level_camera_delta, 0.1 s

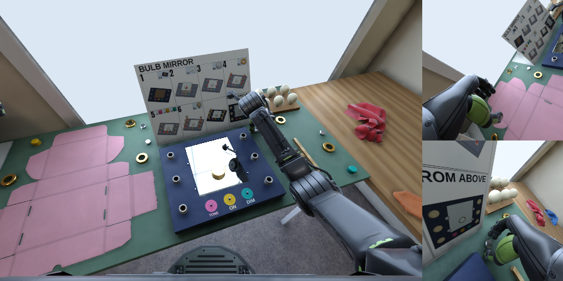R 191 558 508, 0 100 -1, 73 0 68, 29, tips 15 25 125, 24 69 126, 6 69 125, -10 40 66, -21 39 59. L -480 269 265, 1 100 1, -19 1 -98, 45, tips 15 -17 124, 21 -77 125, 4 -77 125, -12 -78 122, -27 -80 109. Base. Head 0 52. Camera 578, 0 79 62, 100 0 0

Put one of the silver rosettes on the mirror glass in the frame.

R499507500500500500492t500508498i500496499m500497499r500500499l500500499 L500500500500500500501t500500500i500500500m500500500r500500500l500500500 B500500500
